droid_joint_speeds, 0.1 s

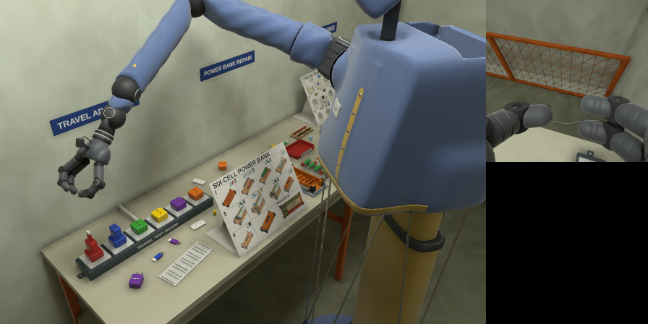R joints 113 35 -133 99 -9 0 -160, 960 -52 395, 50 59 -63, 74 -67 -4, 29, tips 0 -27 157, 15 24 159, -15 24 159. Torso joints 918. Base. Camera 648 1022 1134, -15 -83 -54, -98 19 -1

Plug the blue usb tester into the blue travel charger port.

[0.00, 0.15, 0.14, 0.34, -0.73, -0.03, 0.03, 0.78, 0.000, 0.000, 0.000, 0.000, 0.000, 0.000, 0.000, 0.000, 0.000, 0.000, 0.000, 0.000, 0.00]
